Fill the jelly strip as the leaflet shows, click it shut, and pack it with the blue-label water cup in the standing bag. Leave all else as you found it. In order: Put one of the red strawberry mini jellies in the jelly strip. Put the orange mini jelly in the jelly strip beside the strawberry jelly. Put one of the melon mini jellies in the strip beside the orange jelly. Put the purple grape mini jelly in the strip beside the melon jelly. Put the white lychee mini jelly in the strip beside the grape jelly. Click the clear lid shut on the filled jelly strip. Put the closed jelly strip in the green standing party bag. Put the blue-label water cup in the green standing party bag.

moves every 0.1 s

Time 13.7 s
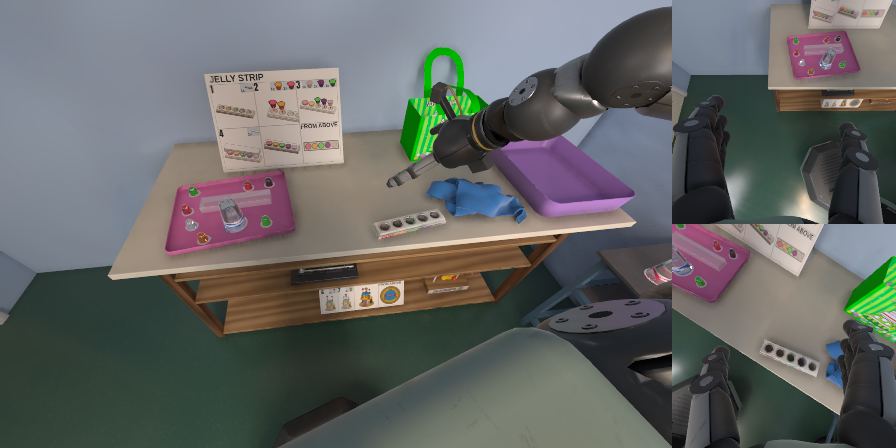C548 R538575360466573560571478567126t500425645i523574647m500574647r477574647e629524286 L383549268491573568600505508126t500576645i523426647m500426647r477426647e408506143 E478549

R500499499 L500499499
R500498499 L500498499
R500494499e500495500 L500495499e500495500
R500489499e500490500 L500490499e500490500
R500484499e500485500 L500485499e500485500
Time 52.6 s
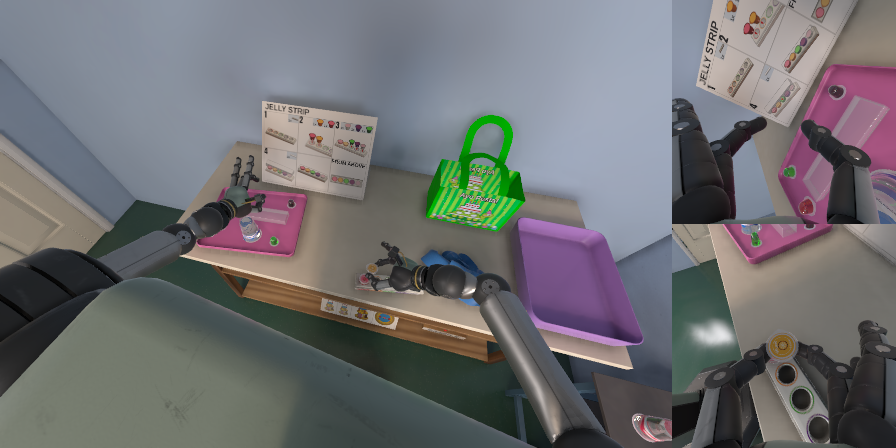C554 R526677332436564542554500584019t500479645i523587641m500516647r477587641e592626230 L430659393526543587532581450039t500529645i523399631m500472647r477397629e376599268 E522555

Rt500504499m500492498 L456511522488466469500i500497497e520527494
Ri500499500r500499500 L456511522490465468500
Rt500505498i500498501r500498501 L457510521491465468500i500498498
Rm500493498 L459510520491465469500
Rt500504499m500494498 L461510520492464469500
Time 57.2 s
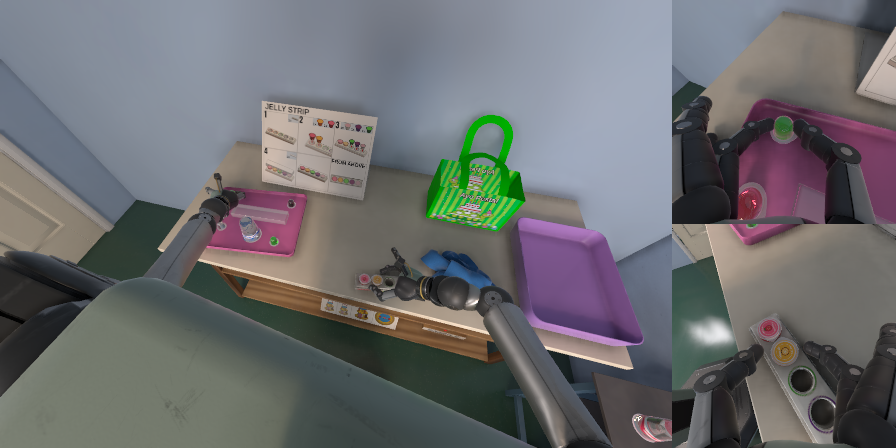C554 R531684329436564542555500583046t500467645i523602630m500531646r477601631e593626226 L394690414484559579599507514018t500519645i523416642m500482646r477413641e409622283 E522555

R501485499r500502498 L503479497500503502500r500504502
R501483500 L508464494502507505500i500504502m500509497r500505503e480495485
R501483499 L516459490506515512500e472491479
R502484499 L528466483510527522500t500493498i500502501m500510497r500504502e467486476
R504485500500501501500 L537473479512534528500i500502501e466482479
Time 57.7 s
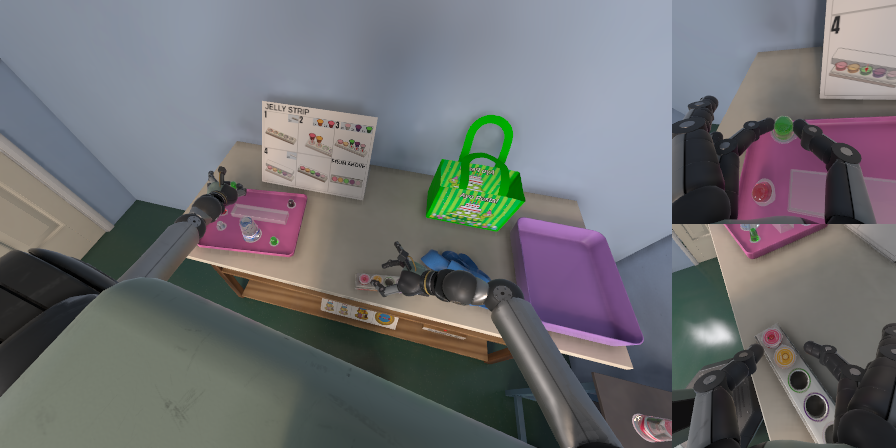C554 R531676329436564542556500583046t500467645i523603629m500531646r477601631e595625226 L404673409497548588594532486018t500519645i523421644m500483646r477419644e397618274 E522555

R505485500501503503500 L541477478512534530500e468479486
R506486501500504505500r500503497 L543478477511533530500t500494498m500509497r500502501
R507486501500504506500 L544479477511532530500
R508486502500504506500 L545480477513532529500
R508487501500504506500 L545482476514531528500i500499500m500508497
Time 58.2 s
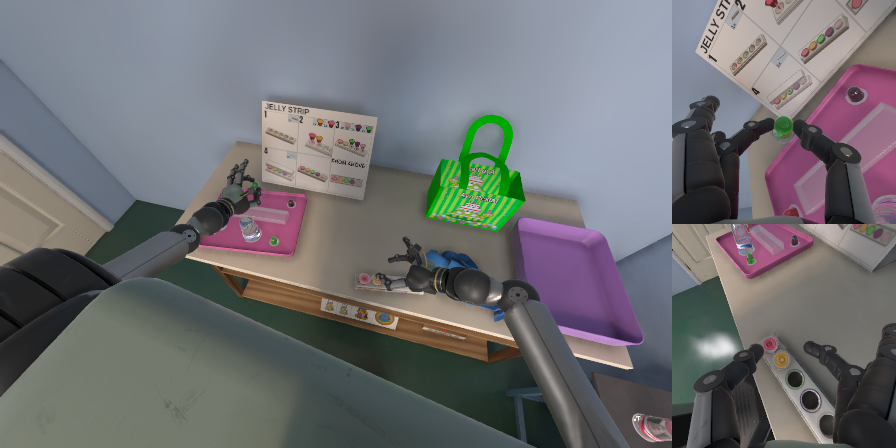C554 R535668331433558547561506579046t500467645i523603629m500531646r477601631e597625224 L429662398529537588539580454018t500519645i523422645m500482646r477421645e381605269 E522555

R509487501500504506500e505497495 L545483476516529527500t500495498i500498499r500499499
R509487501500504506500e505498495 L545484477518528526500
R508487501500505507500e503499495 L546485476519528525500r500498499
R508487501500505507500e501500495 L545486476520526523500t500494498m500509497r500499500
R509487502500504506500 L545487477521525522500t500493498i500501500m500510497r500501500
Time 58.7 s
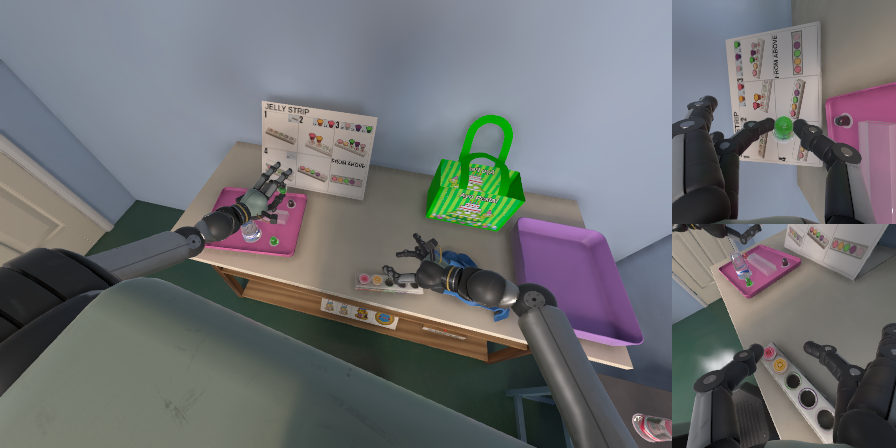C554 R539661332431550552566514574046t500467645i523603629m500531646r477601631e599624220 L455654385557529577476595481018t500519645i523420644m500483646r477419644e375596275 E522555

R509487502500504507500 L546489477522525521500i500502501r500502501
R509487501500504507500 L547489477524524518500
R509488501500504507500 L547491476525522516500r500501500
R509488501500504508500 L548491475526520515500
R510487502500504508500 L548492476527519514500
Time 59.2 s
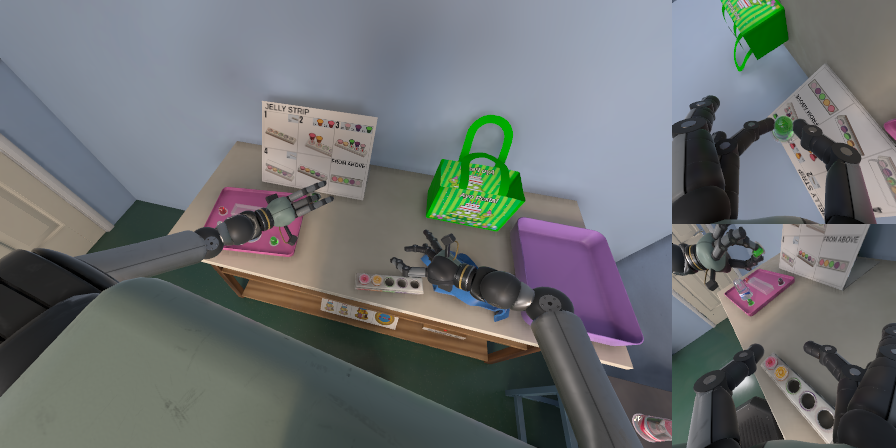C554 R544654334429541557569524568046t500467645i523603629m500531646r477601631e599624218 L481649373577521560449577539018t500519645i523422645m500483646r477422645e378597281 E522555

R509487502499504508500 L547493476527518513500t500494498m500509497
R509488502499504508500 L547493476527517512500m500508497r500499500
R509488501500503508500 L548494476527515510500i500499500
R509488501500503508500 L548495476528514509500i500499499r500499500
R509488502500504508500 L547495476528513508500
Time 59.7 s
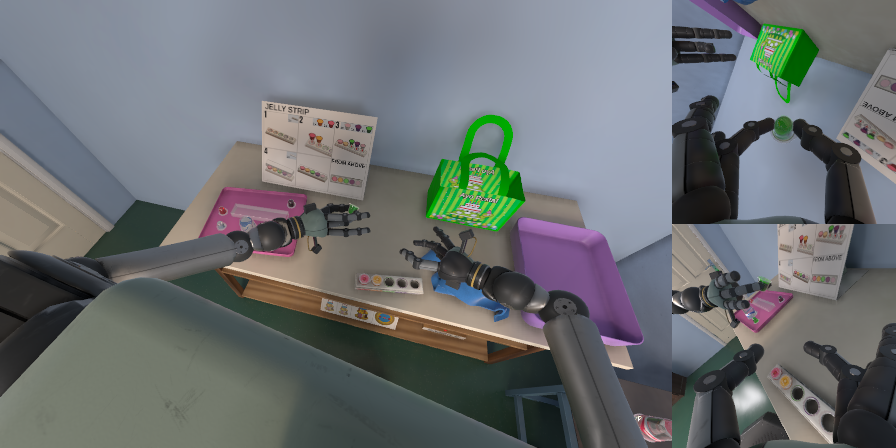C554 R549647335427531561569536563046t500467645i523603629m500531646r477601631e599624216 L508646361589512543455533583018t500519645i523421645m500482646r477421644e387604287 E522555

R509488502500504508500 L547495476528512507500
R510488502499503508500 L547496476529510507500
R509488502499503508500 L547496476529509507500e527513515
R509488502500503509500 L548496475529509506500i500501501m500509497r500501500
R509489501500502509500 L548496476529508505500
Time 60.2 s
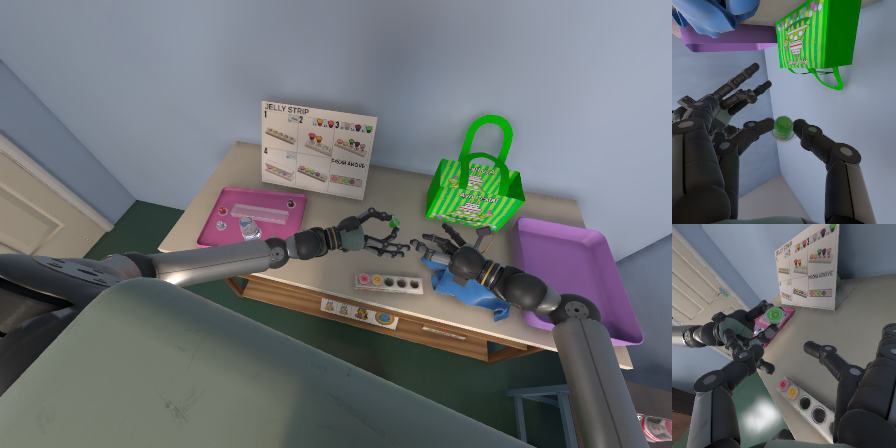C554 R554641337427520565566548559046t500467645i523603629m500531646r477601631e598625215 L535645348595504530472478593018t500519645i523421644m500482646r477421645e401612294 E522555

R507491501500502506500 L536497481523506504500
R503495500500501503500 L517498490511503502500
hold
hold
hold
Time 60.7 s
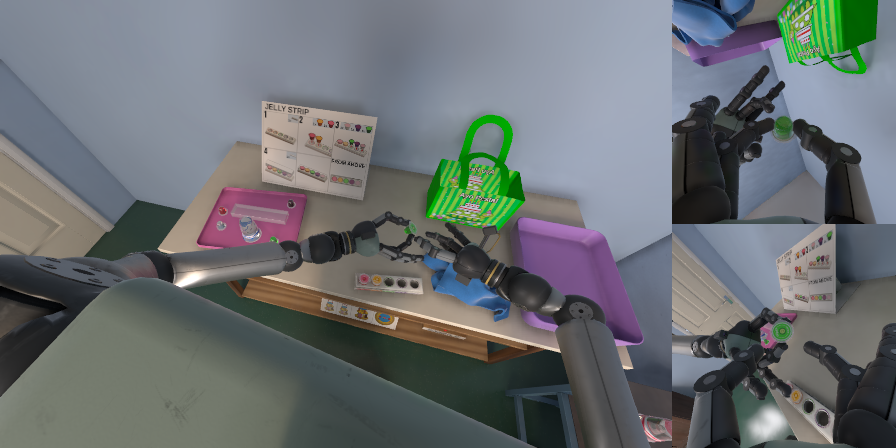C554 R555639337427517566564550558046t500467645i523603629m500531646r477601631e598625215 L542644345596503527476463590018t500519645i523422645m500482646r477422645e407615296 E522555

hold
hold
hold
hold
R487502508t500502500m500499500r500502498
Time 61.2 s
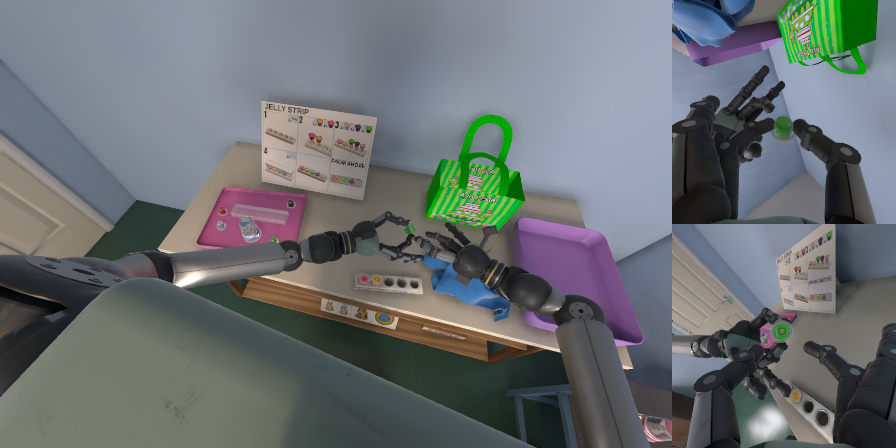C554 R555639338427517566564550558046t500467645i523603629m500531646r477601631e597625215 L542644345596503527476464590018t500519645i523422645m500482646r477422645e407615296 E522555

R477505516499501500500t500505500m500495500
R478505516t500505500
R486502512500500500500t500501500m500499500
R493501505t500505499i500498501m500495499r500502498
Rt500502500i500501500m500499500
